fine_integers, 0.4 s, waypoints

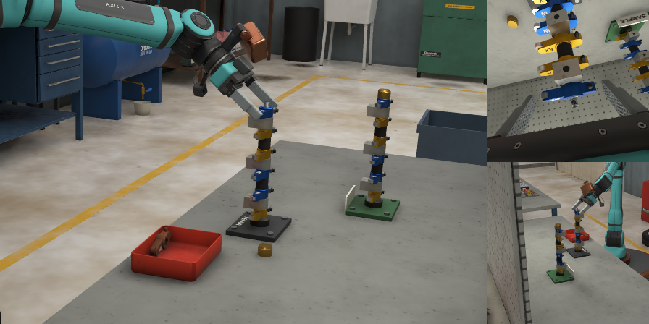R 408 525 272, 74 22 -64, -29 96 0, 105. Camera 1331 -882 615, -55 79 -26, 81 58 5
40786,52483,27180,-3350,22461,1520,10529

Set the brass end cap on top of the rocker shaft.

38746,50649,30225,-4183,23243,1717,10529
